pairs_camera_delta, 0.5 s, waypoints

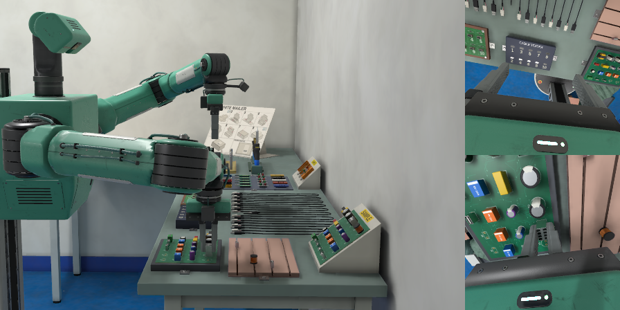R -61 234 1546, -1 99 14, 100 1 0, 15. L -54 -68 1877, -1 99 15, 2 15 -99, 110. Camera 503, 1 -99 -15

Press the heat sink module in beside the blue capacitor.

R: position x=+0 y=+0 z=+0 rotation rx=+0.0 ry=+0.0 rz=+0.1 grip=+15 | L: position x=+2 y=+1 z=+0 rotation rx=+0.0 ry=+0.0 rz=+0.1
